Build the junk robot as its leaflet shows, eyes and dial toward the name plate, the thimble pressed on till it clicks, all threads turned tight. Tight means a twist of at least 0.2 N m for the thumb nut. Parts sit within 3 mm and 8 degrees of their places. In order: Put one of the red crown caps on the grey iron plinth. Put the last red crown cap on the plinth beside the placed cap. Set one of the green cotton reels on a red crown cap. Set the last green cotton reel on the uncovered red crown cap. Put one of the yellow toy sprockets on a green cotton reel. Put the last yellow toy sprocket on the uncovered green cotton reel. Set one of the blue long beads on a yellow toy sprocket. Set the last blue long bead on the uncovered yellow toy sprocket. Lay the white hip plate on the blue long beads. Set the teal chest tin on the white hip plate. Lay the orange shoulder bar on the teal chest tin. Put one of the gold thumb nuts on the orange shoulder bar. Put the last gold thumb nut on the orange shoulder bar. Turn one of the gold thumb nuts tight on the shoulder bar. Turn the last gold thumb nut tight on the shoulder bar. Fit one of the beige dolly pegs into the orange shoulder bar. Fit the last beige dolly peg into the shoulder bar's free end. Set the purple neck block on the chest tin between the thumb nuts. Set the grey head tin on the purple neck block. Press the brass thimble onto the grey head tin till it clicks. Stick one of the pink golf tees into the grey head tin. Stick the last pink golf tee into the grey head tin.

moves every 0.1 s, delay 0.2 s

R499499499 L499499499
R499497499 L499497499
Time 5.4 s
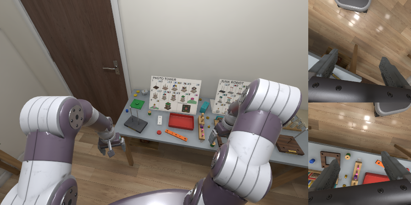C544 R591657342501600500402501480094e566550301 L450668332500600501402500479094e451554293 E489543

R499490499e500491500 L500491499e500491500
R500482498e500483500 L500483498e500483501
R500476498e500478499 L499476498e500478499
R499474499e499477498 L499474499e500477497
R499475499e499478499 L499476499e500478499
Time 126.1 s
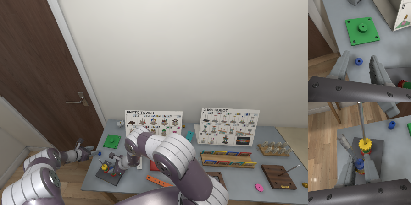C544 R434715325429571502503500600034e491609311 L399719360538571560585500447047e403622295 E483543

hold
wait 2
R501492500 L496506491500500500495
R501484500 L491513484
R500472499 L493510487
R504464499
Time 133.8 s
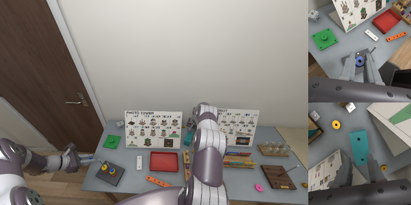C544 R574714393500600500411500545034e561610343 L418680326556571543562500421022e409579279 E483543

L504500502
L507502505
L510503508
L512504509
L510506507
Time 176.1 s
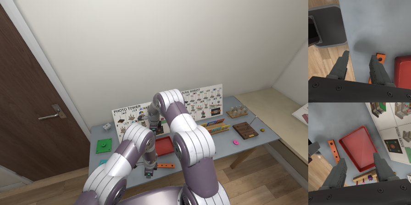C544 R504691376500600500503500600061e518581333 L497726326495600500502500600047e490602309 E483543

R524502517 L546503527500499498500
R513500508 L537502522500499497500
L526501516
L514500508
hold
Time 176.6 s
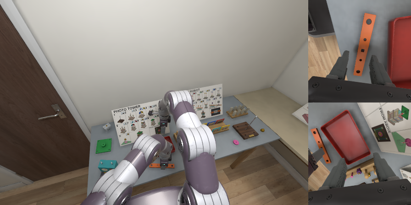C544 R518693386500600500503500600061e526586338 L519728339499600499502501600047e496615305 E483543

L500499500
hold
hold
hold
L498499498
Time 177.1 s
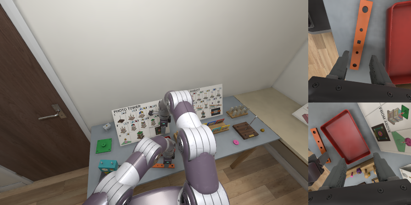C544 R518693386500600500503500600061e527586338 L524728342500600500501500600047e497618305 E483543

R498499498 L497499498
hold
L499499499
R499498499
hold
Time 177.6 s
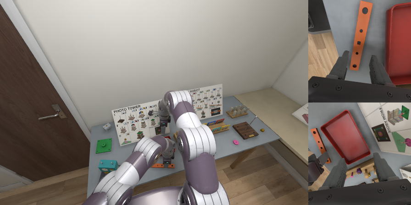C544 R518693386500600500503500600061e526586338 L523728342500600500501500600047e497618305 E483543

L498501498
L494505497
L490509496
L488512496
L489514497
L491514497
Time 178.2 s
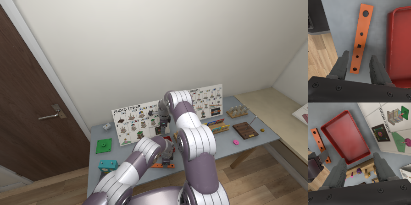C544 R518693386500600500503500600061e526586338 L521730341500600500501500600047e496619306 E483543

L494512497
L497509498
L499505499
hold
hold
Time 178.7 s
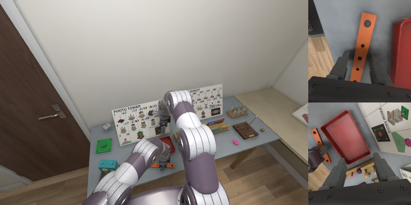C544 R518693386500600500503500600061e526586338 L517738340500600500501500600047e495624306 E483543

hold
L499499499500500500471
hold
hold
hold
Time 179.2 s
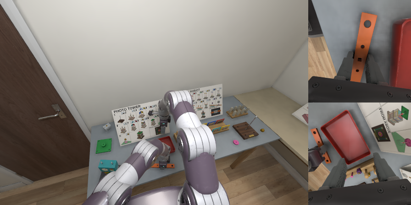C544 R518693386500600500503500600061e526586338 L517738340500600500501500600025e494625306 E483543

hold
L500499498501500500492
hold
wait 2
R493491492500510500500 L498492499
R486483485500520500500 L495483498
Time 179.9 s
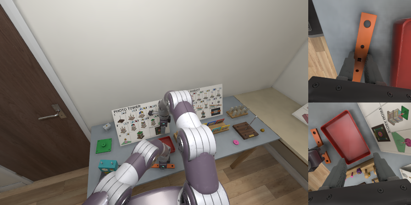C544 R518693386500600500503500600061e526586338 L517738340500600500501500600025e495625306 E483543

R483480483500524500500 L485472493
R484481483500522500500 L475464488
R490488489500513500500 L469461485
R496495496500505500500 L467460485
L467460485
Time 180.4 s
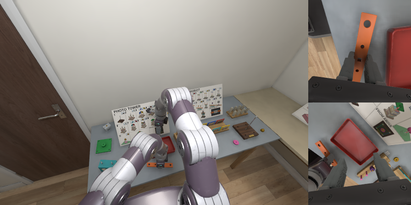C544 R512685380500600500534500594061e523578333 L512728338500600501501499600025e493610308 E483543

L467460485
L466461485
L467462485
L473469487
L481478490
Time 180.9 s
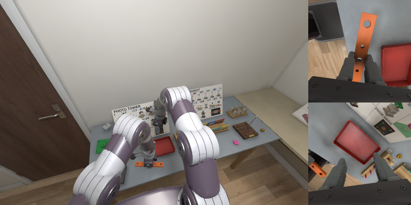C544 R511685379500600500538500592061e523577333 L494707330500600501501499600025e483584307 E483543

L490488495499500500500
hold
L499499499
hold
hold
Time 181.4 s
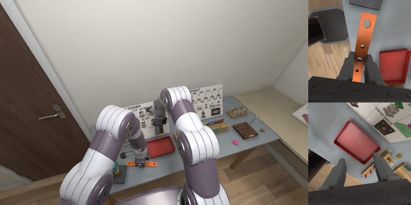C544 R511685379500600500538500592061e523577333 L486697326500600500501500600025e477574305 E483543

B501496502
B503488506
B506478510
B509470513
B511462517
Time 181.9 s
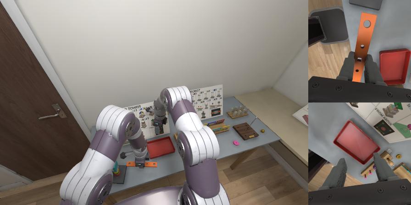C544 R512684380500600500538500592061e525577334 L486697327500600500501500600025e478574306 E483543

B513456521
B516449524
B517444525
B518440527
B519438529
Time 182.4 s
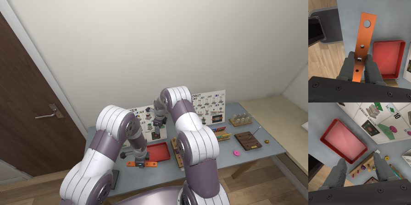C544 R511684380500600500538500592061e523577334 L486697327500600500501500600025e477574305 E483543

B520436530
B521434531
B521434531
B520436529
B518440527
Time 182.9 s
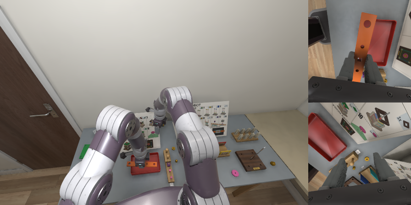C544 R511684380500600500538500592061e523577333 L486697326500600500501500600025e477574305 E483543

B517444526
B516449524
B514454521
B511461518
B509469515
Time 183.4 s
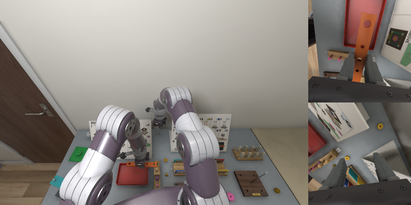C544 R511685379500600500538500592061e522577333 L485697326500600500501500600025e476574304 E483543

B507477511
B504486507
hold
hold
hold
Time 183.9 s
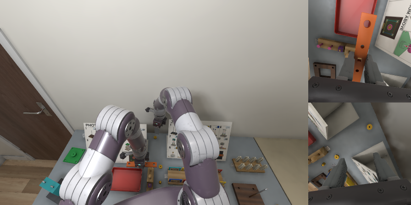C544 R510685379500600500538500592061e522577332 L485697326500600500501500600025e475574304 E483543

hold
hold
L497490499500497500500
L488480496500493500500
L473477491500484500500
